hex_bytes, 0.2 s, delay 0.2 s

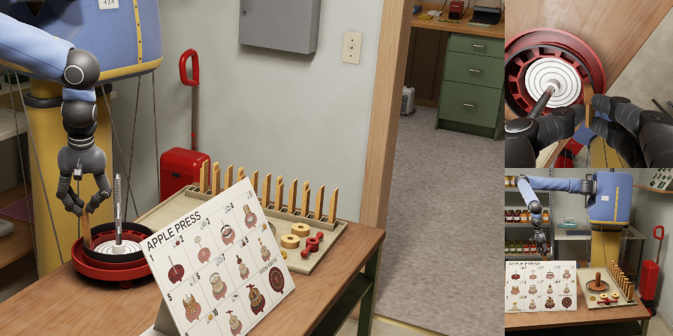R -372 762 1596, -4 98 20, -100 -3 -3, 3, tips 0 -14 176, 15 11 178, -15 12 178. Camera 948, 2 37 93, 100 -5 0

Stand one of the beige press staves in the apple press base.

7A27F581E81F8BC7FFFEF800800800800800800800800800
